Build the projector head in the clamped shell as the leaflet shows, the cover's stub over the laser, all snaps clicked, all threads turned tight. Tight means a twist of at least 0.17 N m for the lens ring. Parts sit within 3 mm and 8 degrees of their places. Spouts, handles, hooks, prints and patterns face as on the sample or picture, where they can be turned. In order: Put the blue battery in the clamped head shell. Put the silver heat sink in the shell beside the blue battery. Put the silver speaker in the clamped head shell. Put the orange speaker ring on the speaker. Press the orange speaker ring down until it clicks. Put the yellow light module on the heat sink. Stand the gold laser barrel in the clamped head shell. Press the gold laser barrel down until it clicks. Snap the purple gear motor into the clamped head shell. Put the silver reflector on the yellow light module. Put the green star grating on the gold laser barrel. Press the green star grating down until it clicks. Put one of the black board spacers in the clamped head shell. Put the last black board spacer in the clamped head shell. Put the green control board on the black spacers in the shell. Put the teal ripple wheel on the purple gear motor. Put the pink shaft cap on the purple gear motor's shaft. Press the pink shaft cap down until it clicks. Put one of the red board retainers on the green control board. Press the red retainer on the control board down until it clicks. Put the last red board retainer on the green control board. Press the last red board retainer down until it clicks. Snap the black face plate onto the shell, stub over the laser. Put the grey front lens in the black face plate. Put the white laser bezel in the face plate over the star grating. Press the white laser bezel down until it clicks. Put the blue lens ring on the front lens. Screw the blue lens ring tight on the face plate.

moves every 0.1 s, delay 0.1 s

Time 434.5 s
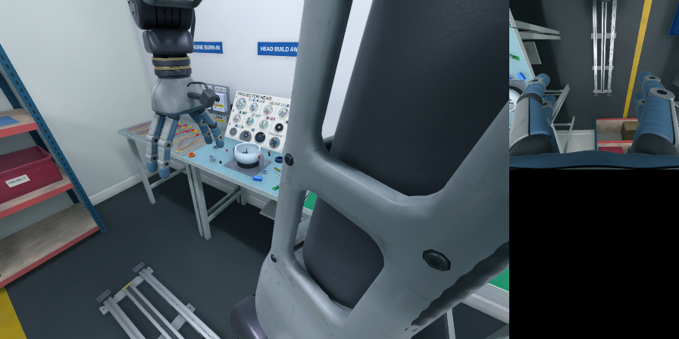C532 R467551347501600500445500417126t518426647i518574647m482574647r482426647e520472270 E444532

hold
B502500500
B506500500
B513500500
B520500500
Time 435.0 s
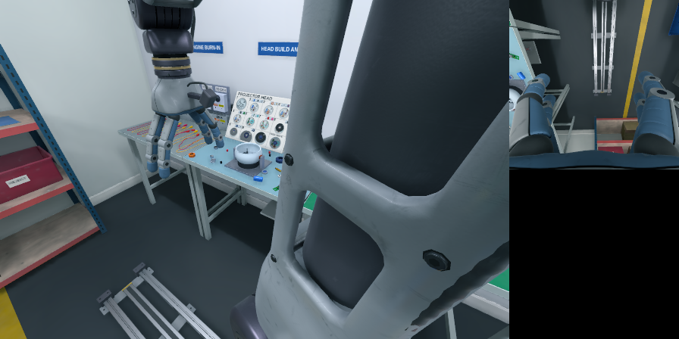C532 R466551347500600500445500417126t518426647i518574647m482574647r482426647e520472270 E444532

B526500500
B532500500
B538500500
B543500500
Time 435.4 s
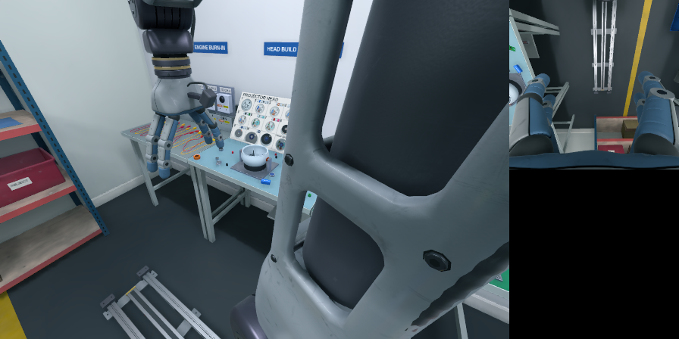C532 R460549345500600500445500416126t518426647i518574647m482574647r482426647e514471268 E444532

B548500500
B553500500
B557500500
B561500500
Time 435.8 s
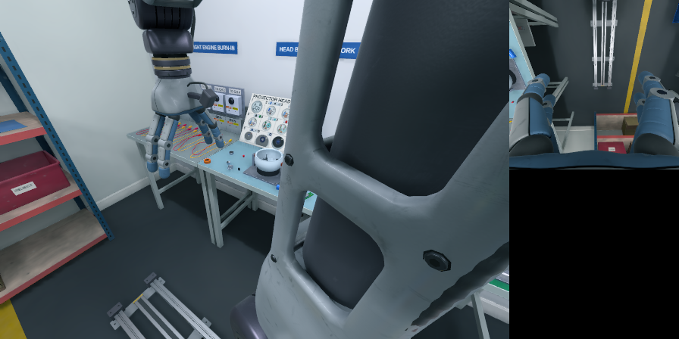C533 R463551347500600500445500417126t518426647i518574647m482574647r482426647e519473268 E444532

B564500500
B567500500
B570500500
B572500500
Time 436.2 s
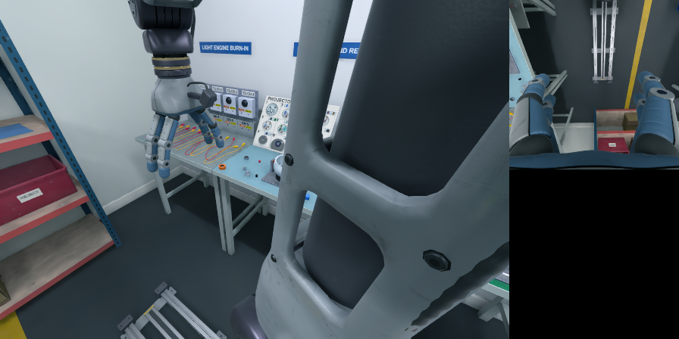C532 R456549348500600500444500417126t518426647i518574647m482574647r482426647e508471270 E444532

B572500500
B572500500
B573500500
B572500500
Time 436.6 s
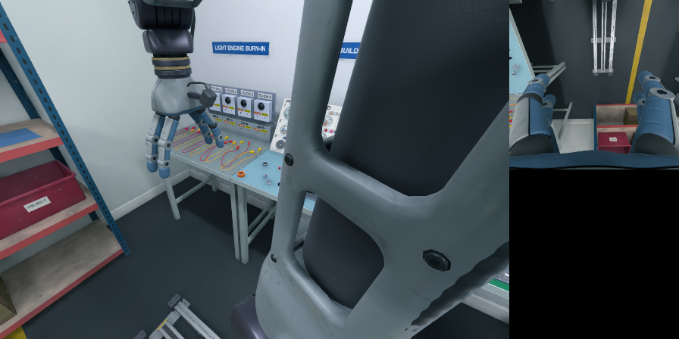C533 R457550351500600500444500417126t518426647i518574647m482574647r482426647e510471273 E444532

B571500500
B569500500
B567500500
B564500500
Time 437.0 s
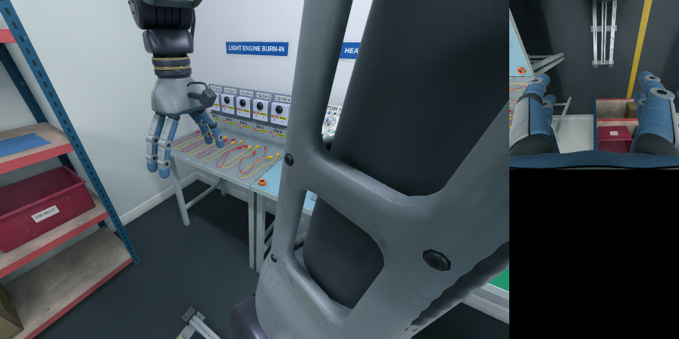C533 R463552348500600500444500417126t518426647i518574647m482574647r482426647e519473269 E444532

B561500500
B557500500
B552500500
B547500500
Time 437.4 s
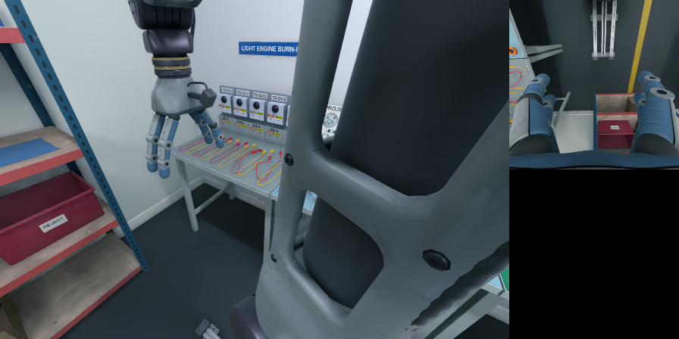C533 R463552348501600500444500417126t518426647i518574647m482574647r482426647e518473268 E444532

B542500500
B537500500
B531500500
B525500500
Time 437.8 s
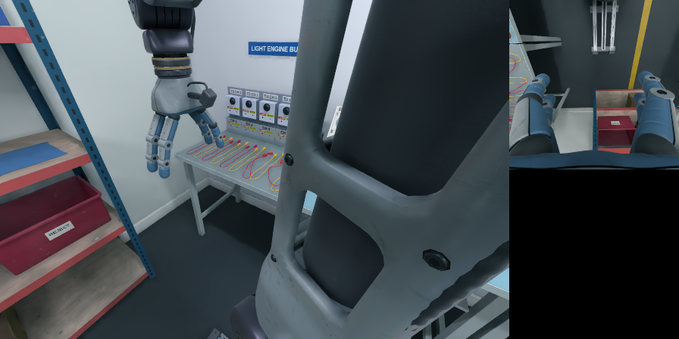C532 R463553348501600500445500417126t518426647i518574647m482574647r482426647e516474271 E444532

B519500500
B512500500
B506500500
B501500498
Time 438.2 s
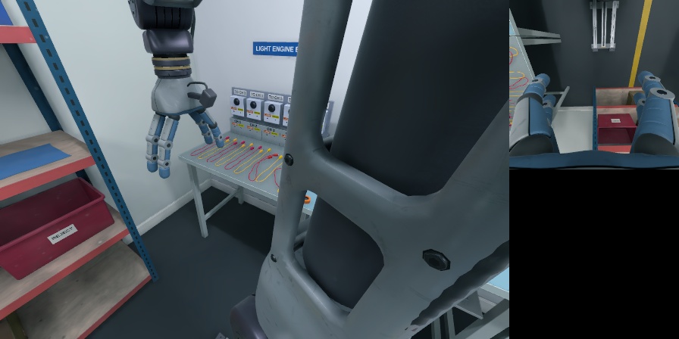C533 R466551345501600500446500416126t518426647i518574647m482574647r482426647e520472268 E444532

B499500493
B500500486
B501500479
B500500472
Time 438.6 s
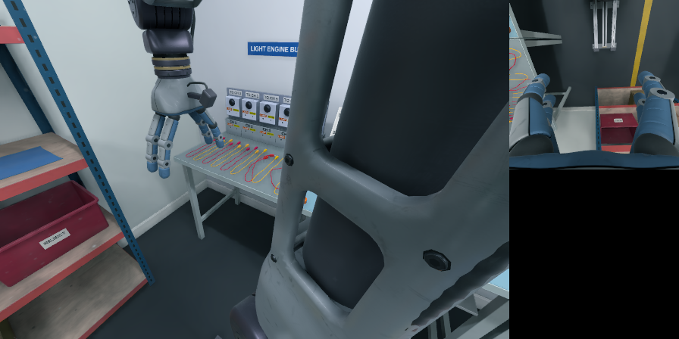C533 R467550349500600500442500418126t518426647i518574647m482574647r482426647e518472270 E444532

B500500465
B500500459
B500500453
B500500448
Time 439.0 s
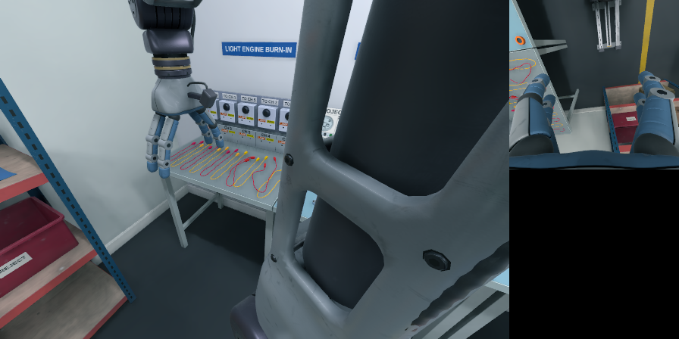C533 R468550349500600500443500418126t518426647i518574647m482574647r482426647e519472269 E444532

B500500442
B500500437
B500500433
B500500430
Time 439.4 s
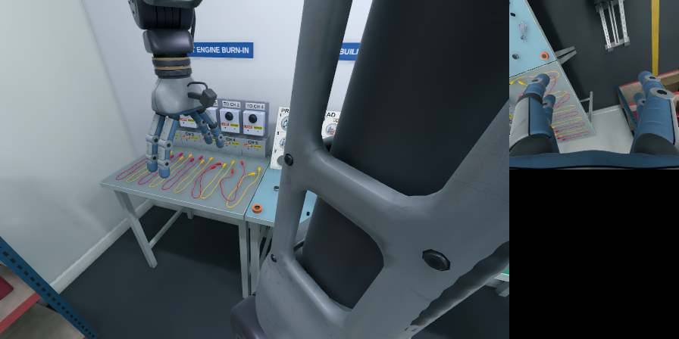C533 R470549344500600499442500418126t518426647i518574647m482574647r482426647e520470264 E444532

B500500426
B500500422
B500500420
B500500418
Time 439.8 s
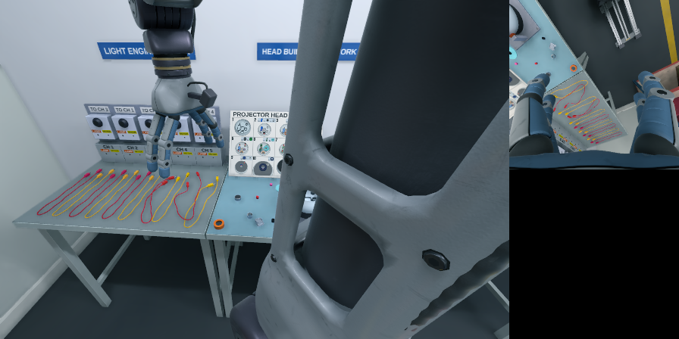C532 R469551348500600499443500418126t518426647i518574647m482574647r482426647e520472268 E444532

B500500417
B500500416
B500500416
B500500416
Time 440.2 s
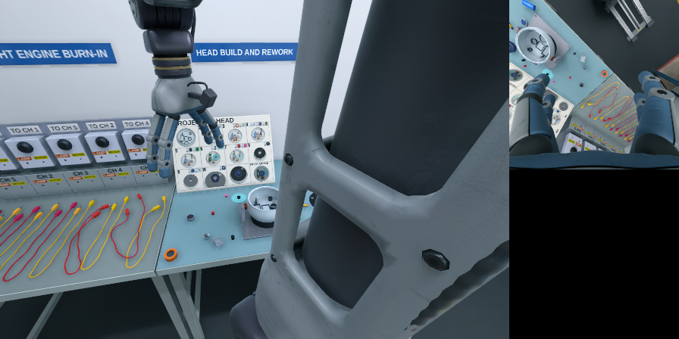C533 R469548345500600499441500419126t518426647i518574647m482574647r482426647e518469263 E444532

B500500417
B500500418
B500500420
B500500423
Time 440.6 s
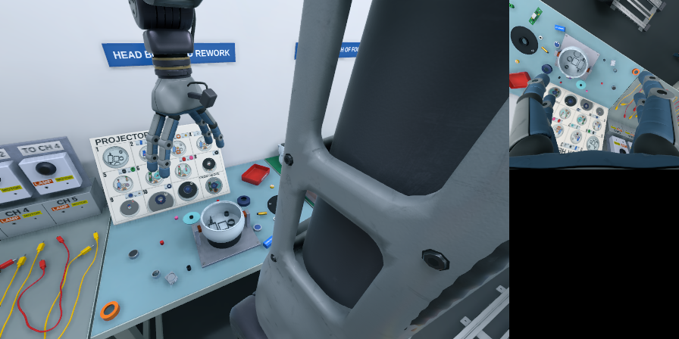C532 R471550353500600499439500420126t518426647i518574647m482574647r482426647e519471273 E444532

B500500426
B500500429
B500500433
B500500438
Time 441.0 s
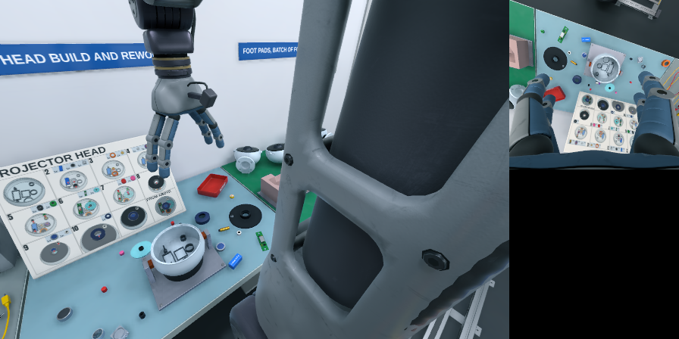C533 R471553351500600499440500420126t518426647i518574647m482574647r482426647e520474271 E444532

B500500443
B500500449
B500500454
B500500460
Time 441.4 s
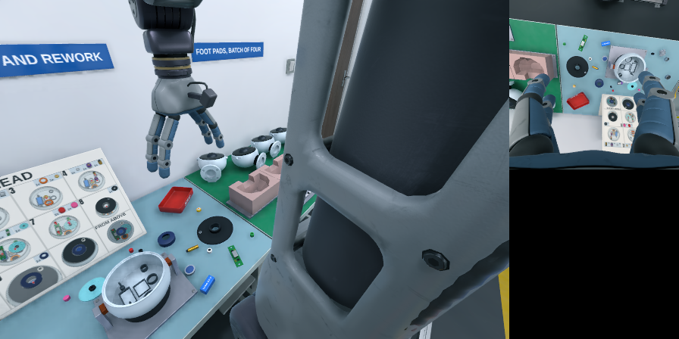C532 R470551351500600499442500419126t518426647i518574647m482574647r482426647e520473272 E444532

B500500466
B500500473
B500500480
B500500486
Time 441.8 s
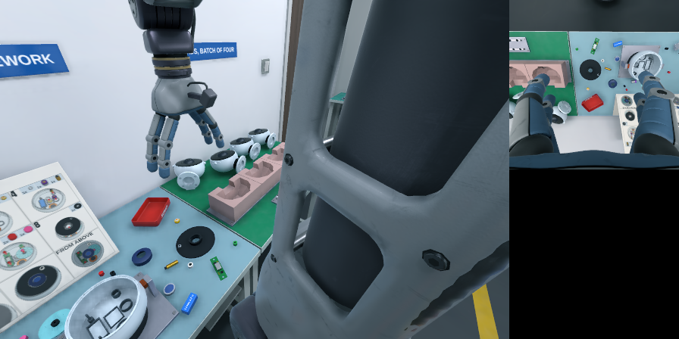C532 R466549351500600499444500417126t518426647i518574647m482574647r482426647e519470274 E444532

B500500493
hold
hold
hold
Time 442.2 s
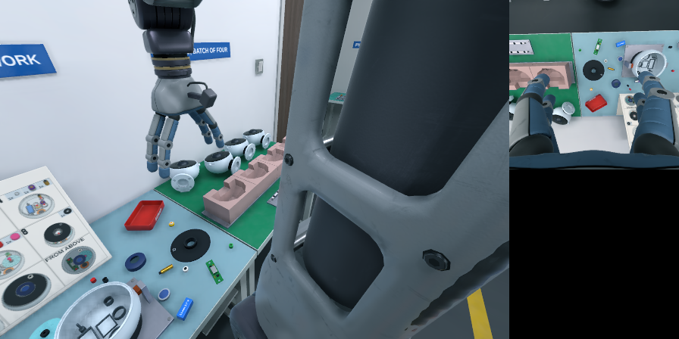C533 R466555345500600500445500417126t518426647i518574647m482574647r482426647e519476268 E444532

hold
E509502
E533507
E566513
E598520
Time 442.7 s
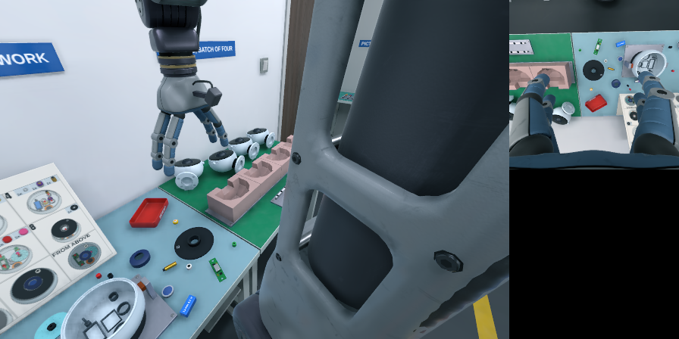C533 R468555346500600500443500418126t518426647i518574647m482574647r482426647e520476268 E448533

E622525
E632527
E627526
E606522
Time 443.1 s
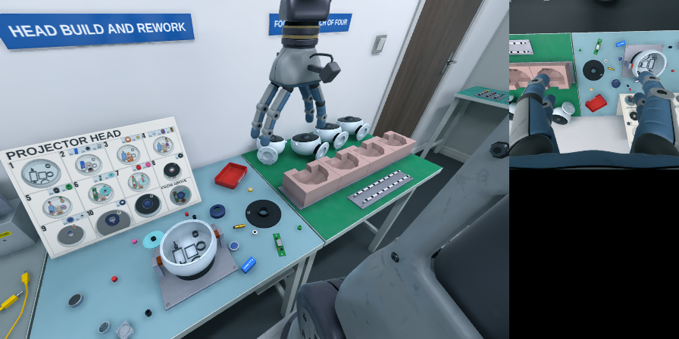C537 R521549348500600499414500449126t518426647i518574647m482574647r482426647e535470256 E478539

E573515
hold
hold
hold
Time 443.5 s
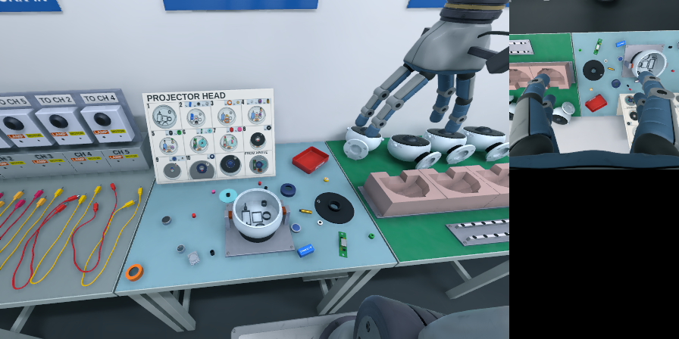C542 R567551330500600499401500489126t518426647i518574647m482574647r482426647e541473240 E496543

hold
hold
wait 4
Re499504499
R500499500
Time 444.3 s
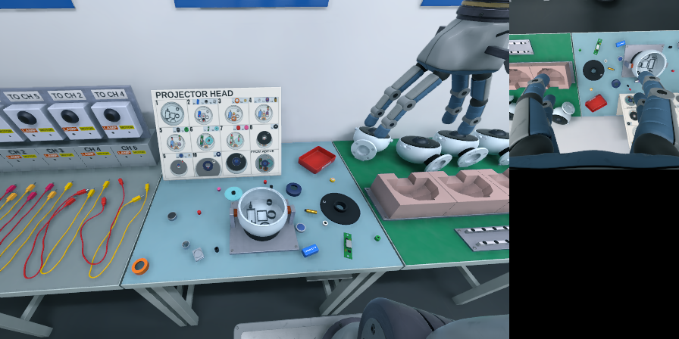C543 R570551328500600499400500493126t518426647i518574647m482574647r482426647e542473238 E496543

Re499508499
Re498510499
Re498513499
Re498513499
